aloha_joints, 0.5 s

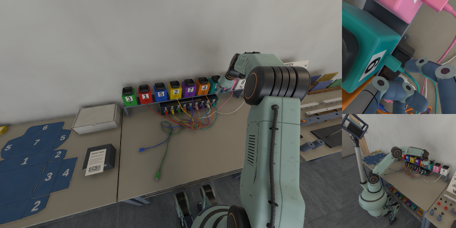R joints 28 37 63 14 53 145, 614 -291 146, 31 -5 -95, -95 -3 -31, 28, tips 0 28 102, 17 9 144, -17 9 144. Torso joints 146. Base. Camera 60 192 644, 64 -16 -75, -24 -97 0
[0.483, 0.643, 1.104, 0.241, 0.921, 2.536, 0.20, 0.000, 0.028, 0.102, 0.017, 0.009, 0.144, -0.017, 0.009, 0.144, 0.146, 0.000, 0.000, 0.000]

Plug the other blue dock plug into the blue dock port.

[0.484, 0.643, 1.105, 0.241, 0.921, 2.536, 0.19, 0.000, 0.028, 0.102, 0.015, 0.009, 0.147, -0.015, 0.009, 0.147, 0.146, 0.000, 0.000, 0.000]
